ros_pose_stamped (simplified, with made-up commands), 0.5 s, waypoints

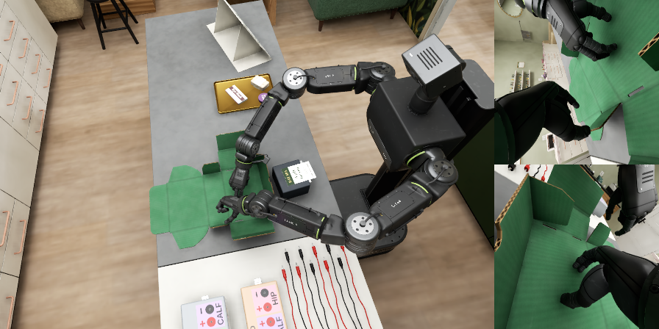R 635 -2 15, 1 0 -100, 57 82 0, 49, tips 13 8 104, 20 69 105, 5 70 105, -8 33 55, -18 33 50. L 725 117 92, 61 27 -74, -35 94 4, 23, tips 12 -15 104, 13 -64 106, 5 -37 62, -8 -34 56, -18 -33 50. Base. Camera 679 547 1156, -6 -50 -86, -98 20 -4
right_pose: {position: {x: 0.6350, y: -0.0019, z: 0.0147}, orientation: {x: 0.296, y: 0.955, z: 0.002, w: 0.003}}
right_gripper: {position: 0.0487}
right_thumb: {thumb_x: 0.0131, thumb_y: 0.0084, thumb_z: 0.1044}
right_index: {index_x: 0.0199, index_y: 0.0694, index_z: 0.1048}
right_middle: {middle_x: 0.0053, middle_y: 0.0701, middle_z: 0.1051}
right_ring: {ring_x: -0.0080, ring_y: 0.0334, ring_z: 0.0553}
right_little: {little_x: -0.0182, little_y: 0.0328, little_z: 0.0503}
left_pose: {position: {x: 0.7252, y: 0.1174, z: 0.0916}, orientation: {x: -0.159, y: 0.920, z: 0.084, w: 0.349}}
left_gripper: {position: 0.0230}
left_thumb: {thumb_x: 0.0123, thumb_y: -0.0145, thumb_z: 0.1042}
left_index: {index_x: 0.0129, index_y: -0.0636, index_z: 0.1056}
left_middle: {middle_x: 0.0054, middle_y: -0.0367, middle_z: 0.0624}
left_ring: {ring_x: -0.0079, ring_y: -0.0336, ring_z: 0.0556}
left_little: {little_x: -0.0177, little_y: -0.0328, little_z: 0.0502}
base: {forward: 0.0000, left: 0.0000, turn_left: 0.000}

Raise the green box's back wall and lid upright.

right_pose: {position: {x: 0.6347, y: -0.0029, z: -0.0011}, orientation: {x: 0.295, y: 0.955, z: 0.001, w: 0.000}}
right_gripper: {position: 0.0338}
right_thumb: {thumb_x: 0.0130, thumb_y: 0.0173, thumb_z: 0.1045}
right_index: {index_x: 0.0202, index_y: 0.0694, index_z: 0.1054}
right_middle: {middle_x: 0.0052, middle_y: 0.0728, middle_z: 0.1070}
right_ring: {ring_x: -0.0080, ring_y: 0.0333, ring_z: 0.0553}
right_little: {little_x: -0.0179, little_y: 0.0328, little_z: 0.0495}
left_pose: {position: {x: 0.7565, y: 0.1292, z: 0.0547}, orientation: {x: -0.161, y: 0.920, z: 0.080, w: 0.347}}
left_gripper: {position: 0.0088}
left_thumb: {thumb_x: 0.0121, thumb_y: -0.0207, thumb_z: 0.1045}
left_index: {index_x: 0.0124, index_y: -0.0567, index_z: 0.1050}
left_middle: {middle_x: 0.0052, middle_y: -0.0366, middle_z: 0.0623}
left_ring: {ring_x: -0.0082, ring_y: -0.0336, ring_z: 0.0556}
left_little: {little_x: -0.0178, little_y: -0.0328, little_z: 0.0505}
